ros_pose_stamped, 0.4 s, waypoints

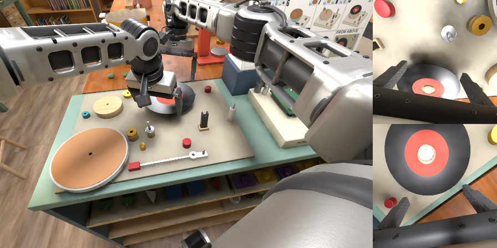R 585 -297 60, -15 15 -98, 72 69 0, 110. L 466 -172 60, 14 -15 -98, 72 69 0, 110. Base. Head -32 48. Camera 107 -42 396, 57 -35 -74, -53 -85 0
right_pose: {position: {x: 0.5850, y: -0.2969, z: 0.0604}, orientation: {x: -0.390, y: -0.915, z: -0.040, w: 0.097}}
right_gripper: {position: 0.1097}
left_pose: {position: {x: 0.4656, y: -0.1725, z: 0.0602}, orientation: {x: 0.389, y: 0.915, z: -0.039, w: 0.095}}
left_gripper: {position: 0.1099}
base: {forward: 0.0000, left: 0.0000, turn_left: 0.000}
head: {pan: -0.558, tilt: 0.836}

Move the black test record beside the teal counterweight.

right_pose: {position: {x: 0.5837, y: -0.2957, z: 0.0515}, orientation: {x: -0.391, y: -0.915, z: -0.041, w: 0.095}}
left_pose: {position: {x: 0.4675, y: -0.1744, z: 0.0519}, orientation: {x: 0.389, y: 0.916, z: -0.039, w: 0.096}}
head: {pan: -0.555, tilt: 0.836}
